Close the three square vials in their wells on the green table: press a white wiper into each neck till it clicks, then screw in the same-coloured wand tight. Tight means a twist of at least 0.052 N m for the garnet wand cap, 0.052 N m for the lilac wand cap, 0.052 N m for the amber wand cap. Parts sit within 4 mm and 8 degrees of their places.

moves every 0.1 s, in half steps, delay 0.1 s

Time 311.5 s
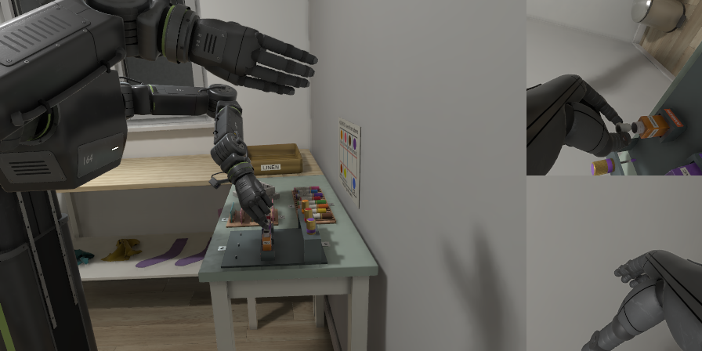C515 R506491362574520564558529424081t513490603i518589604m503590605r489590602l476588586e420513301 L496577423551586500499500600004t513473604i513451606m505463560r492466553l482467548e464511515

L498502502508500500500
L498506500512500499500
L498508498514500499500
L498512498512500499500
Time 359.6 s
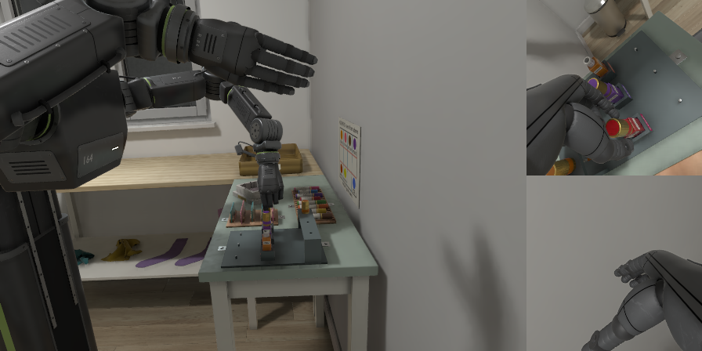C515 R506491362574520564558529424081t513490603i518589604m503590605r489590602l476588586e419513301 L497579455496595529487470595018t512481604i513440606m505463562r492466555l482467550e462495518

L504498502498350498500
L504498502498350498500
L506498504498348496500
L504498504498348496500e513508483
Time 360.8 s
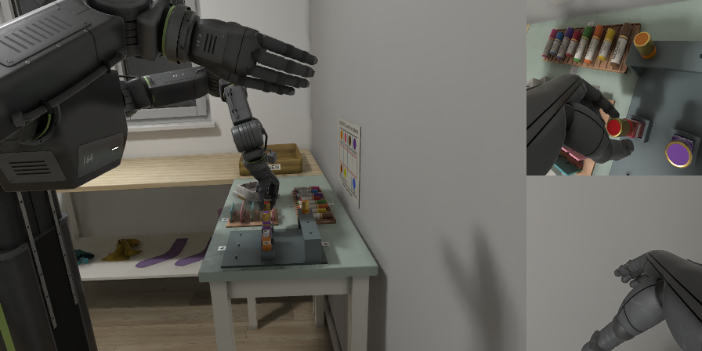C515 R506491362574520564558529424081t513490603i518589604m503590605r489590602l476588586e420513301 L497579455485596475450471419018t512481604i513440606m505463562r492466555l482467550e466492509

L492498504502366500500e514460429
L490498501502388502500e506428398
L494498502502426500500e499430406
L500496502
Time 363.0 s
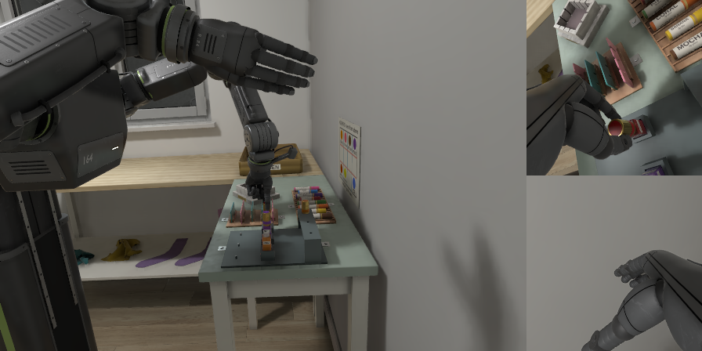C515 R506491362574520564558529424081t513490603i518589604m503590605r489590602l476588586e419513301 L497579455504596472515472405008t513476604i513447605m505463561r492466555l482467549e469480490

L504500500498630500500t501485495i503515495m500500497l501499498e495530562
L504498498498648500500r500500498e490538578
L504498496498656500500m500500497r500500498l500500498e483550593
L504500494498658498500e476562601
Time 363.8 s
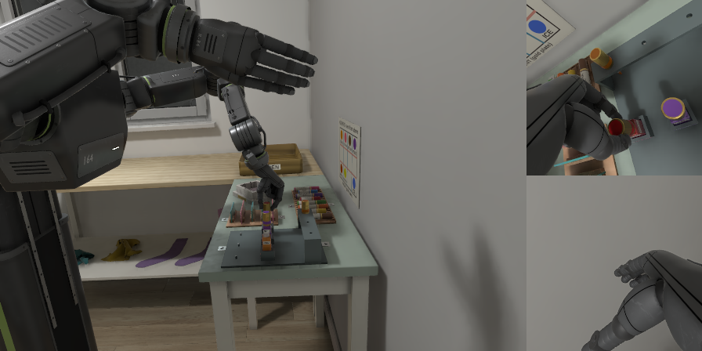C515 R506491362574520564558529424081t513490603i518589604m503590605r489590602l476588586e420513301 L497579455472596493408471474008t512475604i515447605m505463555r492467550l482466545e464492514

L494500496498660500500m500499498r500499498
L494500496498662500500
L492500498498660500500
L492500498498660502500
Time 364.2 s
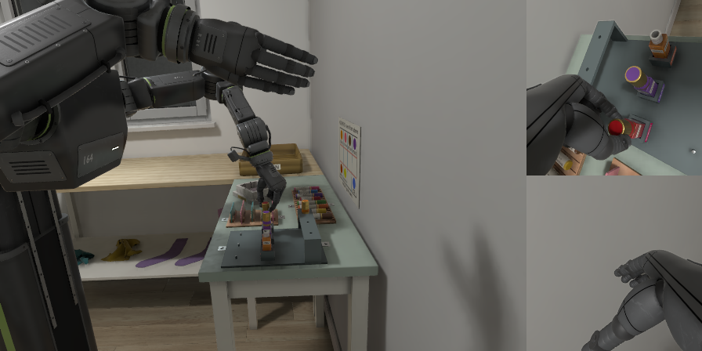C515 R506491362574520564558529424081t513490603i518589604m503590605r489590602l476588586e419513301 L497579455478596520428471563008t512475604i515447605m505462553r492466548l482466544e460495521

L492500500498660502500
L492500500498662502500
L492500502498662504500t503485496r499499499l500499499e520542473
L492500502498662504500e524536463
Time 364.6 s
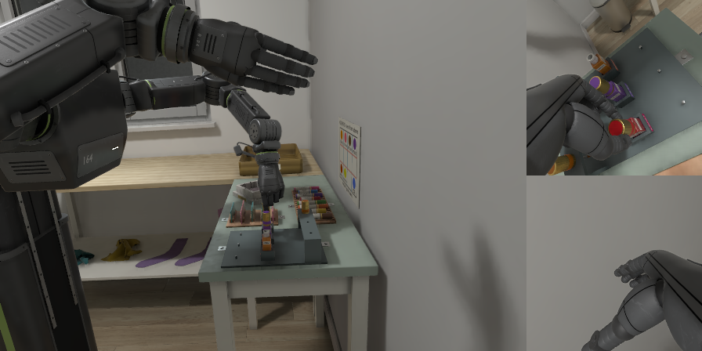C515 R506491362574520564558529424081t513490603i518589604m503590605r489590602l476588586e419513301 L497579455498595530491470595008t512475604i515447605m505462553r492466548l482466543e461499521

L492500504498662504500e529518450
L492502504498662504500e529506446
L494502506500660504500e532484436
L496500508500660502500e530464432
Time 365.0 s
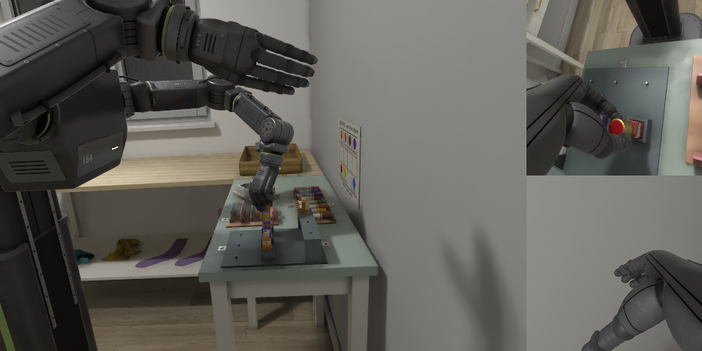C515 R506491362574520564558529424081t513490603i518589604m503590605r489590602l476588586e420513301 L497579455523596517575471560008t513475605i515447605m505462553r491465547l482465543e464503515

L496500508500660502500e528448425
L498500508500662502500e522444429
L500500508502658502500e515454441
L502500508502642500500e508464458
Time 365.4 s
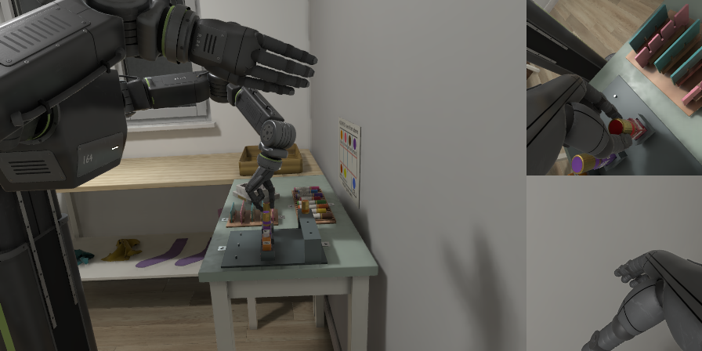C515 R506491362574520564558529424081t513490603i518589604m503590605r489590602l476588586e419513301 L497579455528596493594471480008t514475605i515447605m505462553r491465547l482465543e469497505

L502500506502618500500e506480472
L502500504500578500500
L500500502500542500500
hold
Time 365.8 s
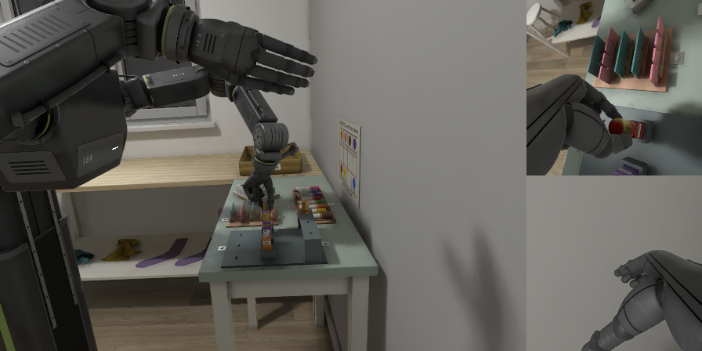C515 R506491362574520564558529424081t513490603i518589604m503590605r489590602l476588586e420513301 L497579455519596479565472430008t514476605i515447605m505462553r491465547l482465543e470492500

hold
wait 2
Lt501492498i500508498
L500500502500498500500t499500500i500501500
L498500502500496500500t500501500i500499500
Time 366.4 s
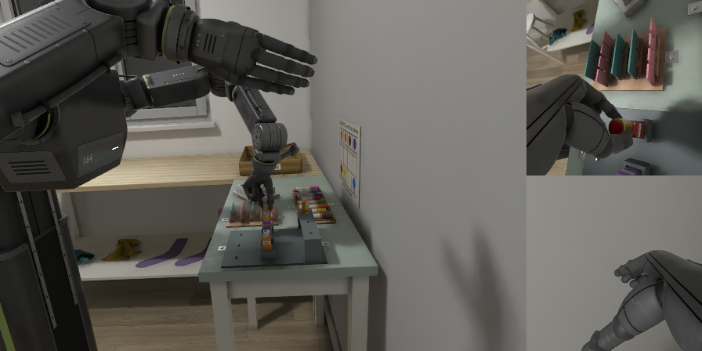C515 R506491362574520564558529424081t513490603i518589604m503590605r489590602l476588586e420513301 L497579455518596479562472427009t514476605i514447605m505462553r491465547l482465543e470492499

L498500500500492500500t500502500i501499500
L496500500500472500500t500502500i500498500
L496500500500444500500t500502500i500497500e500504502
L494500498500412498500t500504500i500493500m500501504r500501503l500501503
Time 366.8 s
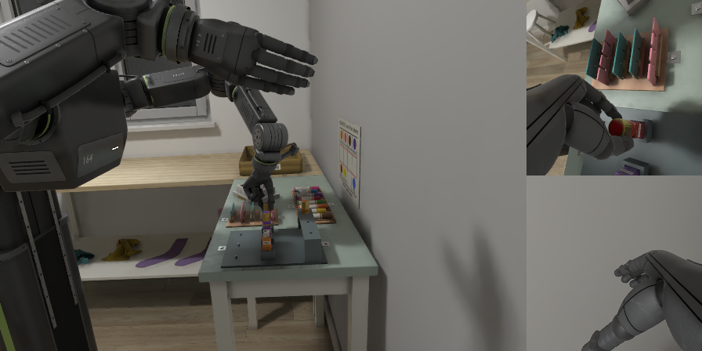C515 R506491362574520564558529424081t513490603i518589604m503590605r489590602l476588586e420513301 L497579455519596480566472430012t514478605i515445606m505462553r491465547l482465543e470492499

L496498498500388498500t499503500i499495500m500500505
L496498496500372498500m500500505r500501506l501502505e495510522
L496498496500368500500m500500505l500500503
L498500496498380500500i499500500m500501504e493500522
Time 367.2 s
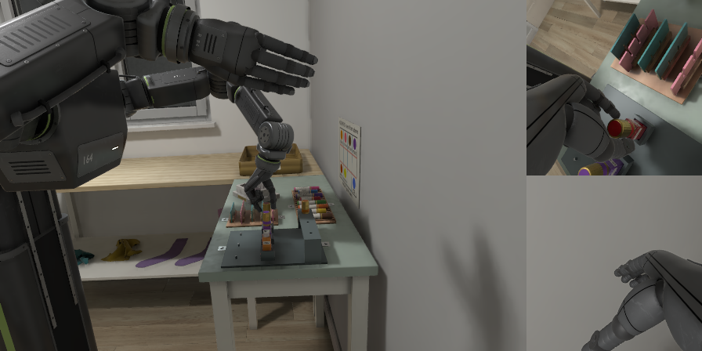C515 R506491362574520564558529424081t513490603i518589604m503590605r489590602l476588586e419513301 L497579455528596493592471474018t513481605i514440606m505462557r491466551l482466546e469494501

L498500498498398500500m500501504r500500502l500500501
L498498500500432500500l500500501
Lr500500502
hold
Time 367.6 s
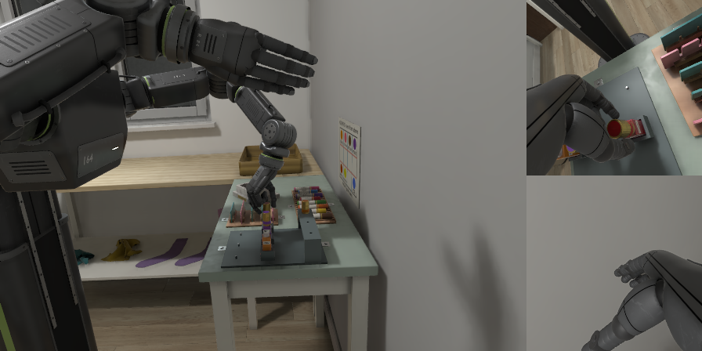C515 R506491362574520564558529424081t513490603i518589604m503590605r489590602l476588586e420513301 L497579455527596509591471530018t513482605i513439606m505464562r491466554l481466548e468493505

Ll501500501
hold
hold
Lt500494500i500507500l500501501
L498500500498502500500l500501501
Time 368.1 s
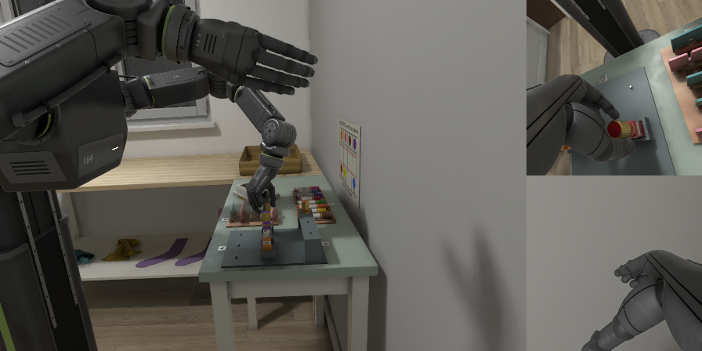C515 R506491362574520564558529424081t513490603i518589604m503590605r489590602l476588586e420513301 L497579455526596511589472535018t513482605i513440606m505464562r491466556l482466549e468493505

Lt499494500i500507500
L498500502500504500500t499495500i500507500
Lt500497499i501505499
L498498502500504500500t501491497i502510497m500500499r500500499l501500499
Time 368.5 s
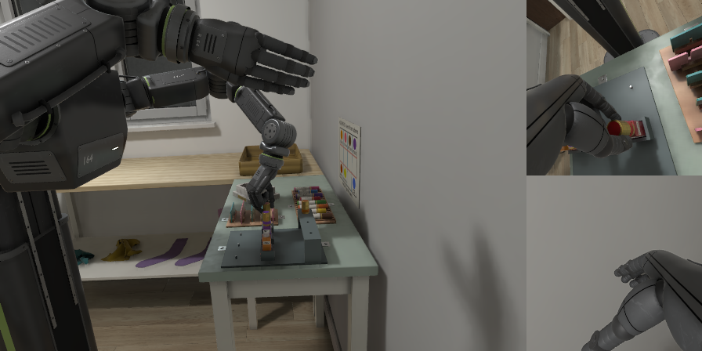C515 R506491362574520564558529424081t513490603i518589604m503590605r489590602l476588586e420513301 L497579455526596510590472534010t513477605i513446606m505464562r491466556l482467550e468493506

Lt502485495i503514495m500500497r500500497l501500498
L500498502500506500500t502483494i502515494
L500498502500522500500t501483495i502516494m500500497l501500498
L498500504500542498500m500500497r500500498l501500498
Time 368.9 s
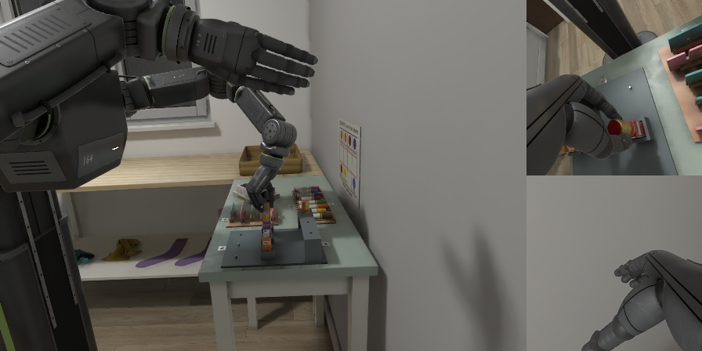C515 R506491362574520564558529424081t513490603i518589604m503590605r489590602l476588586e420513301 L497579455526596510590472533008t513476604i514448606m506463560r491466554l482467548e468493505

L498500504500558498500r500500498e507502482
L498500504500566500500t501484495m500500497r500500498l500500498
L498500504500564500500
L500500504500558500500t500484495m500500497r500500498l500500498
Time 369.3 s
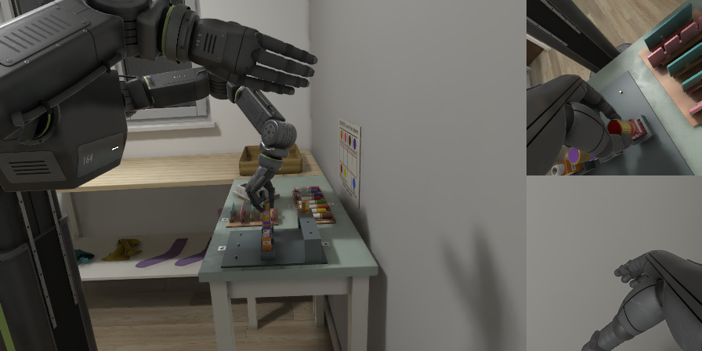C515 R506491362574520564558529424081t513490603i518589604m503590605r489590602l476588586e420513301 L496579455528596501596472504008t515475605i513448605m506463556r492467551l482467546e469494504

L500500504500548500500e505498484
L500500504500540500500
L498498502500526500500t498484495m500499498r500499498l500499499
hold
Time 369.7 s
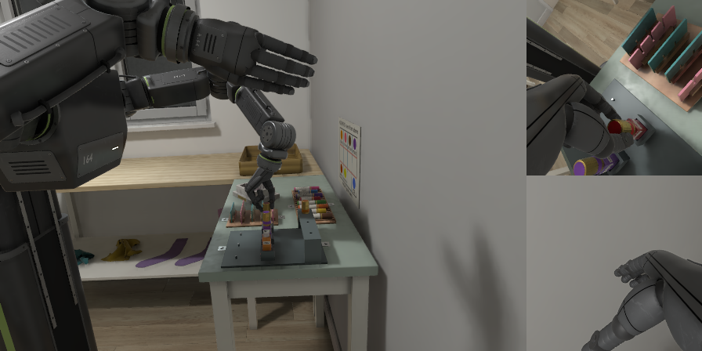C515 R506491362574520564558529424081t513490603i518589604m503590605r489590602l476588586e420513301 L497579455527596494594472479007t516475605i513448605m506463554r492467550l482467545e469494502

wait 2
Lt496485495r500499499l500499499
hold
L498500502500512498500
L500500504500530498500
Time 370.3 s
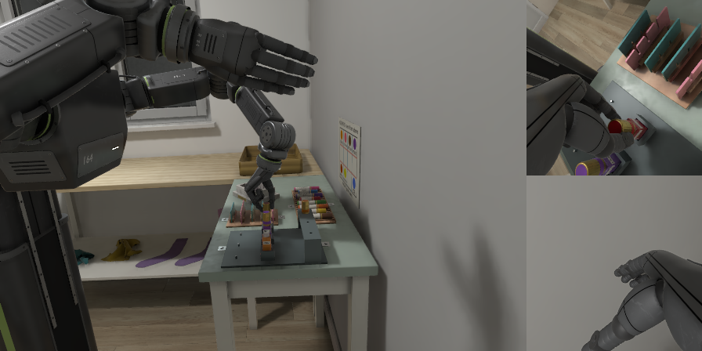C515 R506491362574520564558529424081t513490603i518589604m503590605r489590602l476588586e419513301 L497579455527596493593472475008t516475605i513447605m506462553r492465548l482465543e469494501

L500500504500548498500
L500498504500560500500t495485495r500499499e503496488
L500498504500554500500
L500498502500536500500t492485495
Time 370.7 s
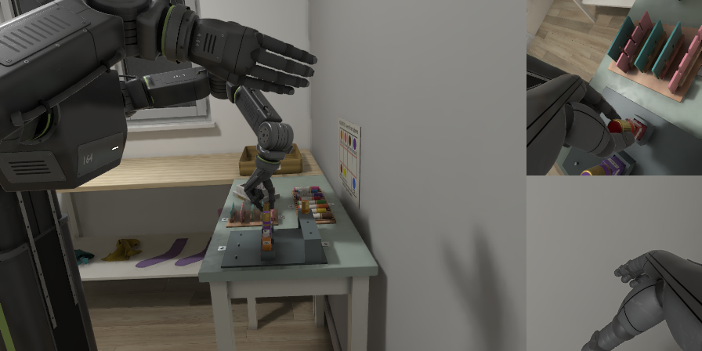C515 R506491362574520564558529424081t513490603i518589604m503590605r489590602l476588586e420513301 L497579455525596487586472457008t517475604i513447605m506462553r492465547l482465543e469493501

hold
hold
hold
Lt490486495i503517494
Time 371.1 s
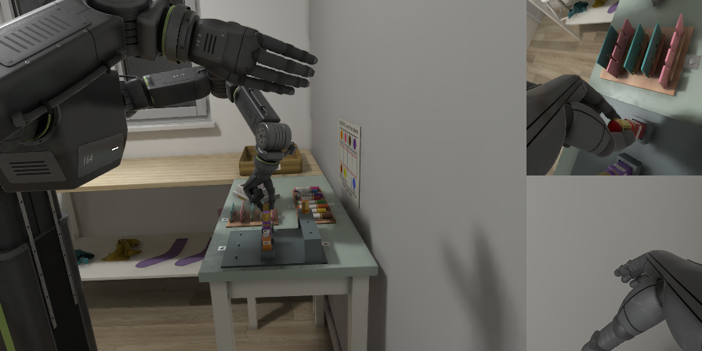C515 R506491362574520564558529424081t513490603i518589604m503590605r489590602l476588586e420513301 L497579455522596483578472444007t518475604i513447606m506462553r492464547l482465543e470493500

Lt494489497i503513496
Lt497496499i501505499
L498500502500498498500t500501500i500499500
Li500499500
L498496502500494500500t499502500i500498500
L498478500500480500500t499503500i500498500
L500458500500460500500t498506500i500494499m500500501r500501501l500500501
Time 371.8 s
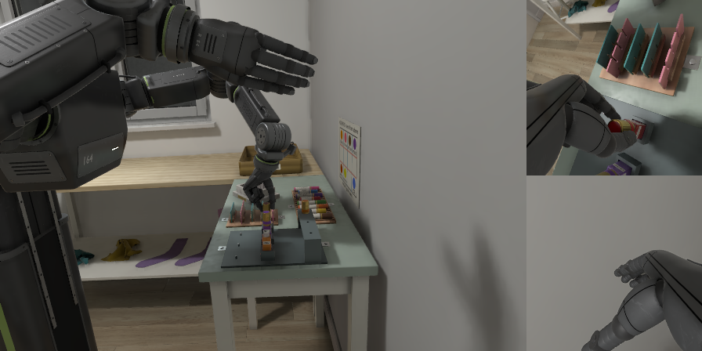C515 R506491362574520564558529424081t513490603i518589604m503590605r489590602l476588586e420513301 L497579455523596484579472445010t519476604i513445606m506462553r492464547l482465543e470493500

L508442498502424498500t496507500i500493499m500501505l500500502e494474508
L520438497504390498500t496505500i500495500m500502506r500500504l500501503e494476508
L542452492504366498500t496503500m500501506r500501504l501502505e498488500
L565470492504356498500m500500505r500501506l500501503e502502492
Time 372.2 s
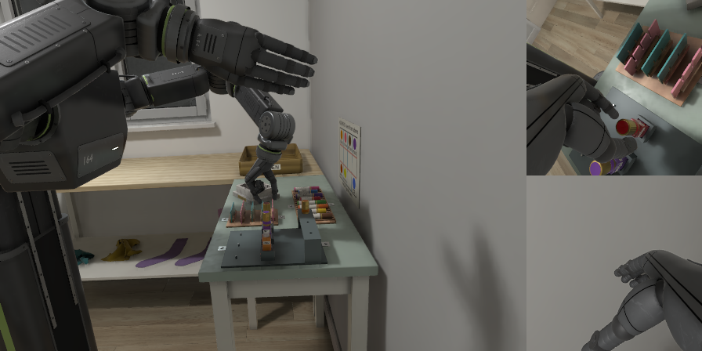C515 R506491362574520564558529424081t513490603i518589604m503590605r489590602l476588586e420513301 L498572455528596493592472474019t516482605i513438605m506464557r492465548l481465545e468489502

L579486492504352496500e507512486
L587494493504350494500t499500500r500500504l500500501e509516482
L588498495504350492500m499500501l501501502e509528490
L588502495505352490500t499500500e506532494
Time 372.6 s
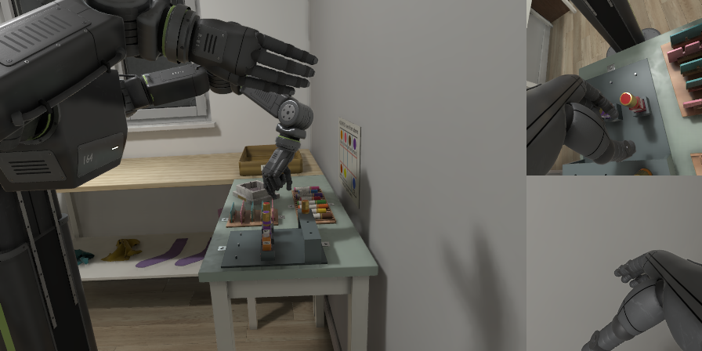C515 R506491362574520564558529424081t513490603i518589604m503590605r489590602l476588586e419513301 L509568454524595518583470548020t514484605i513438606m506464561r492466554l482466548e469490500

L574520498503360490500m500500501l500500501e508536498
L556542499503376490500l500500501e504540504
L532558500500414492500e506544502
L514560501500452496500
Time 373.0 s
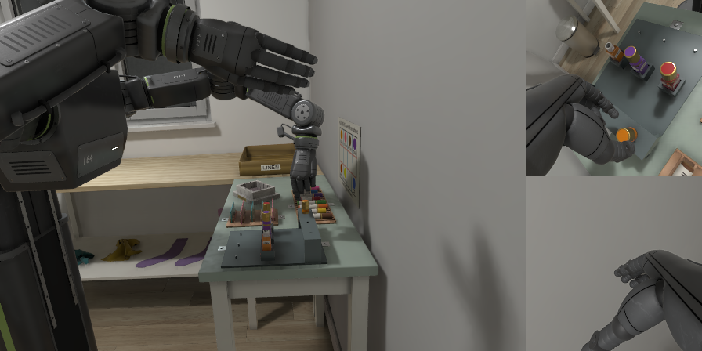C515 R506491362574520564558529424081t513490603i518589604m503590605r489590602l476588586e419513301 L521570454507594533525466591020t513484605i513438606m505464562r492466556l482467550e470495500

L504546500
hold
L498510502
hold
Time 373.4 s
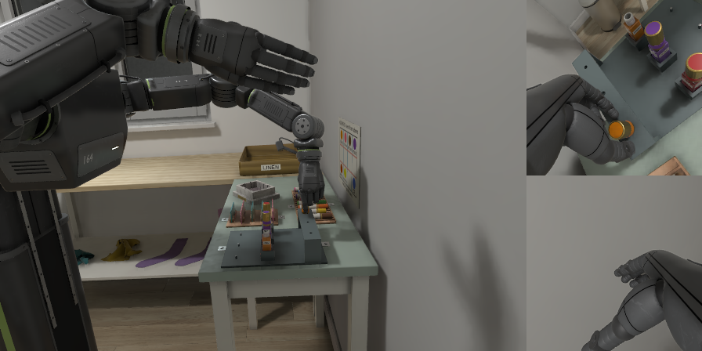C515 R506491362574520564558529424081t513490603i518589604m503590605r489590602l476588586e419513301 L523578454501594534505466594020t513484605i513438606m506464562r492466556l482467550e471500500

hold
hold
Lt500495500i500506500
hold
Lt500495500i500506500
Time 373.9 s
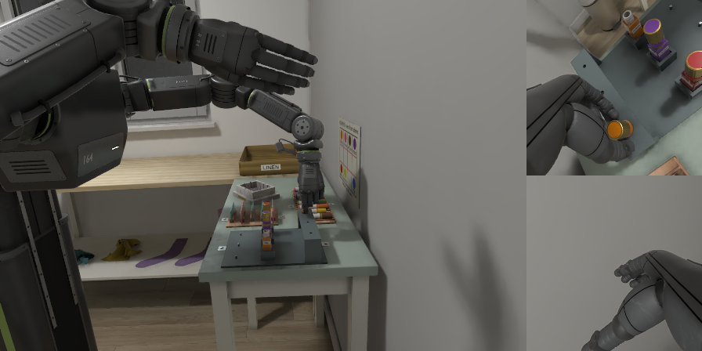C515 R506491362574520564558529424081t513490603i518589604m503590605r489590602l476588586e419513301 L523579454501594534505466594017t513482605i513440606m506464562r492466556l482467550e470500500

Lt500495500i500507500
Lt500496500i501507500
Lt500496500i501507500
Lt500496499i501505498
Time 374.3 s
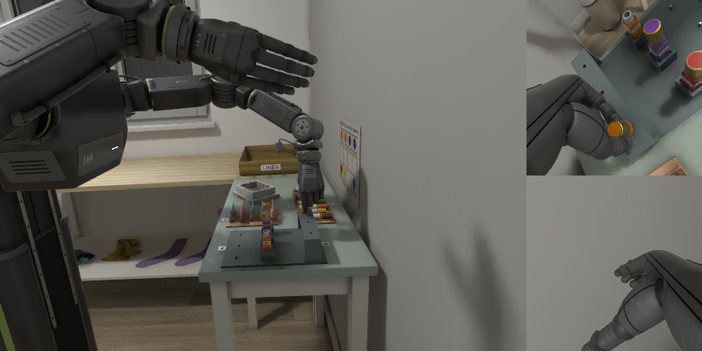C515 R506491362574520564558529424081t513490603i518589604m503590605r489590602l476588586e419513301 L523579454501594534505466594011t513478605i513446606m506464562r492466556l482467550e470500500

Lt501492498i501508497m500500497r500500497l500500498
Ll501500498
Lt501490498i501510498
Lm500500497r500500498l501500498
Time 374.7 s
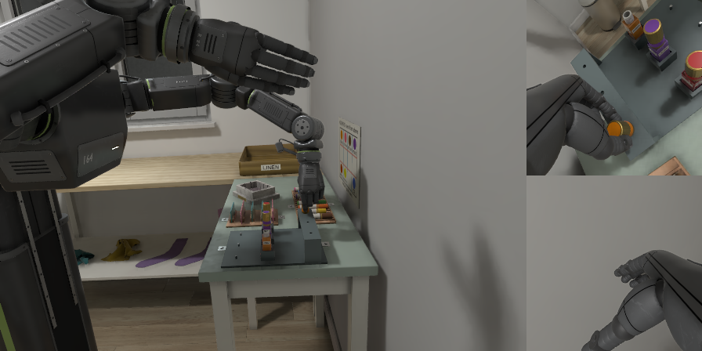C515 R506491362574520564558529424081t513490603i518589604m503590605r489590602l476588586e419513301 L523579454501594534505466594009t513477605i513447606m506464560r492466553l482467548e470500500

Li501510497r500500498l500500498
hold
Lm500500497r499500498l500500498
hold
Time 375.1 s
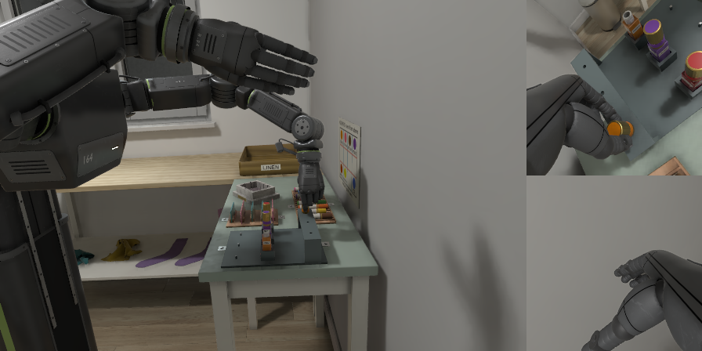C515 R506491362574520564558529424081t513490603i518589604m503590605r489590602l476588586e419513301 L523579454501594534505466594009t513477605i513447606m506463558r492466551l482467547e470500500

Lr500500498l500499498
L498490502
L498474502m500499499r500499499
L498450502500490498500
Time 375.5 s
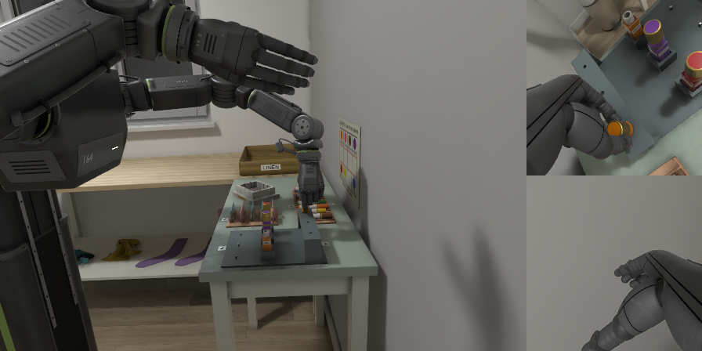C515 R506491362574520564558529424081t513490603i518589604m503590605r489590602l476588586e419513301 L523578454501594534505466594009t513477605i513447606m506463555r492466549l482466544e470500500

L500420502500472498500
L492406492500442496500
L477406473500408496500
L457428450500382496500e477422513
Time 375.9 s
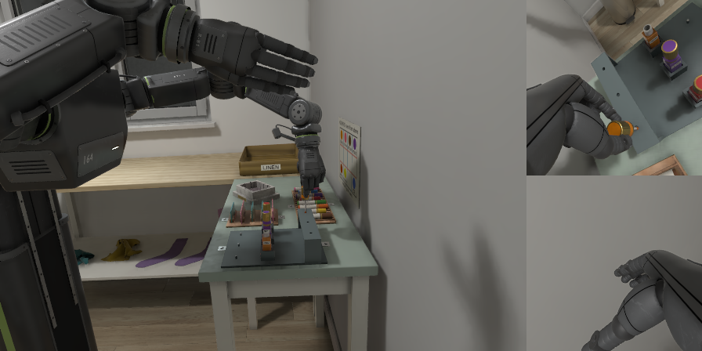C515 R506491362574520564558529424081t513490603i518589604m503590605r489590602l476588586e419513301 L523569454498594534493466594009t513477605i513447606m506462554r492465549l482466544e469494502

L436456428498368496500e484438499
L423480414496362494500e493456484
L417492405494360494500e500462460
L417498405492362492500e506460436
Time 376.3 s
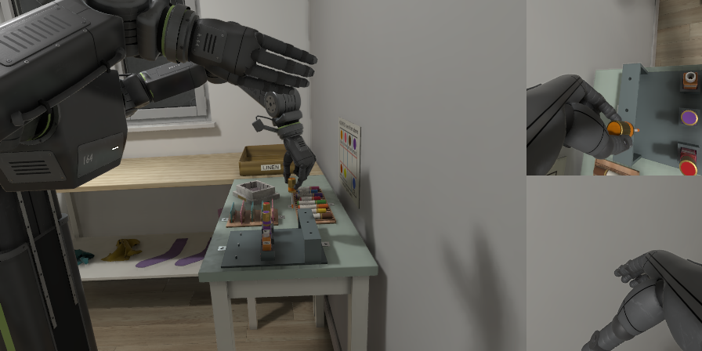C515 R506491362574520564558529424081t513490603i518589604m503590605r489590602l476588586e419513301 L513560442477594525430466563009t513477605i513447606m506462554r492465549l482466544e466482503

L421498411492366492500e507460416
L430498424492384492500e505466416
L443500443494406494500e508490434
L460500462496436496500e508506460
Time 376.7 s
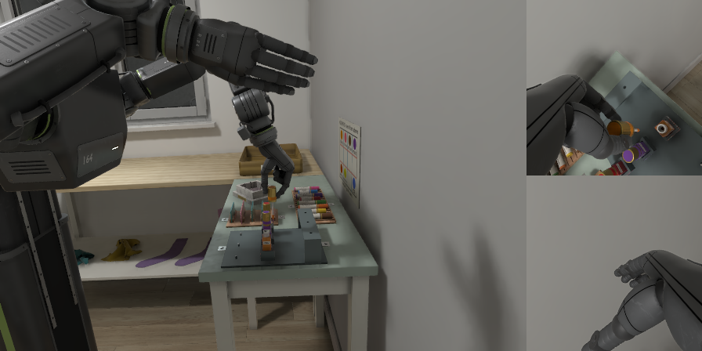C515 R506491362574520564558529424081t513490603i518589604m503590605r489590602l476588586e419513301 L500560427471596503404471504009t513477605i513447606m506462554r492465549l482466544e467476492

L477500481496464498500e509516482
Le504510494
L496498500498494500500
hold
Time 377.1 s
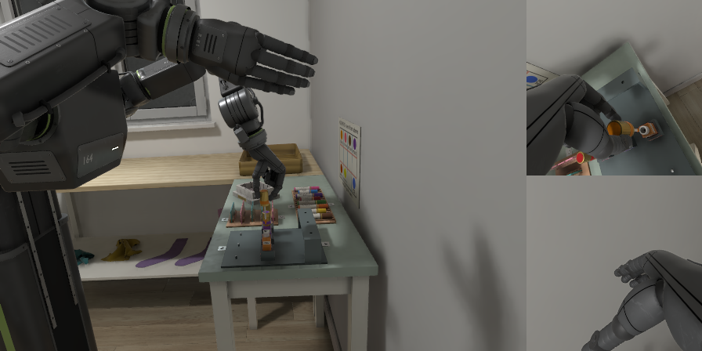C515 R506491362574520564558529424081t513490603i518589604m503590605r489590602l476588586e420513301 L497560423472596495405472484009t513477605i513447606m506462554r492465549l482466544e468476487

hold
L498504502500494500500
L498508502498488498500
L498516504498472496500e508518494
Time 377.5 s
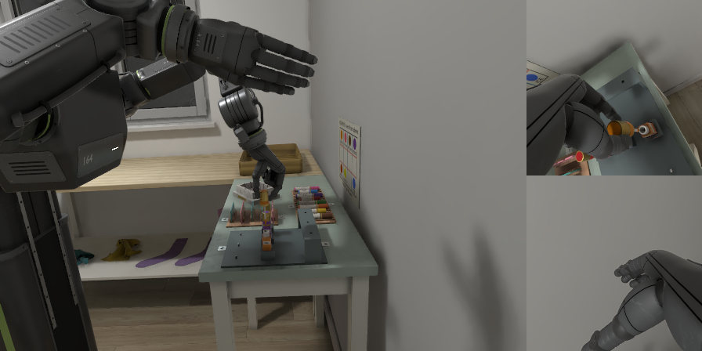C515 R506491362574520564558529424081t513490603i518589604m503590605r489590602l476588586e420513301 L497560423472596495406472482009t513477605i513447606m506462554r492465549l482466544e468476487

L496522506498456496500
L496528506498434496500
L496534506498416498500
L494538506500400498500e513532455
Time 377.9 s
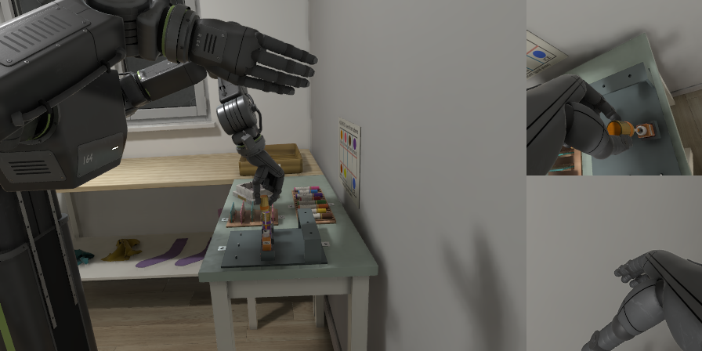C515 R506491362574520564558529424081t513490603i518589604m503590605r489590602l476588586e420513301 L497564424476596487413473459009t513477605i513447606m506462554r492465549l482466544e469479486

L494542506500390500500e511532449
L492546506500382500500e509530442
L492546506500382498500e505524438
L492544504502388498500e501518440
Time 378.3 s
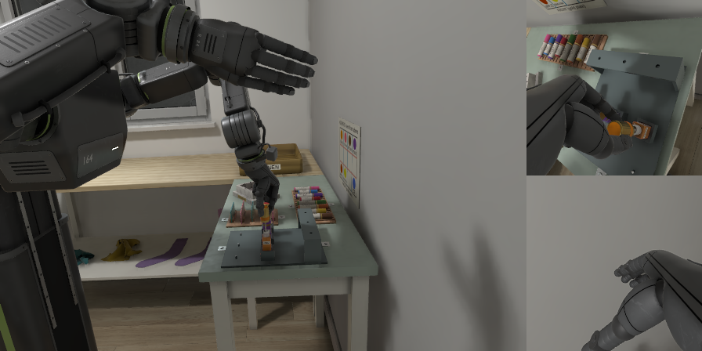C515 R506491362574520564558529424081t513490603i518589604m503590605r489590602l476588586e420513301 L497570424485596477444473422009t513477605i513447606m506462554r492465549l482466544e471484478

L494538504502400498500e501520450
L494530504502420500500e500518464
L494522502500444500500e496502466
L496514502500468500500e496498472
